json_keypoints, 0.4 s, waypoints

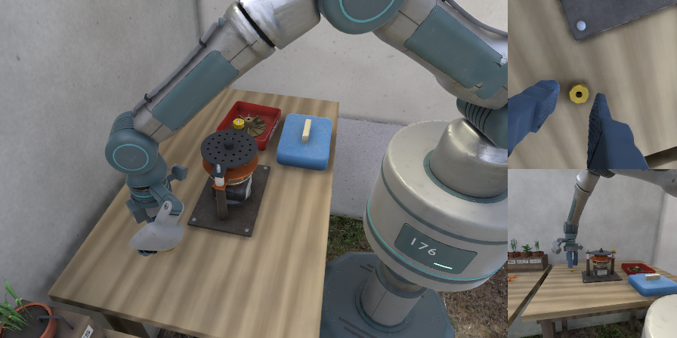R 470 -476 45, 1 6 -100, 31 95 6, 38. Base. Camera 711 -124 620, -61 -38 -69, -52 85 0
{"arm": {"points": [468.5, -482.9, 164.8, 460.9, -503.7, 43.4, 478.7, -448.4, 46.7]}, "base": [0.0, 0.0, 0.000]}

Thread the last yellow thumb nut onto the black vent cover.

{"arm": {"points": [467.4, -487.1, 131.6, 459.8, -507.8, 10.1, 477.7, -452.6, 13.5]}, "base": [0.0, -0.1, 0.000]}
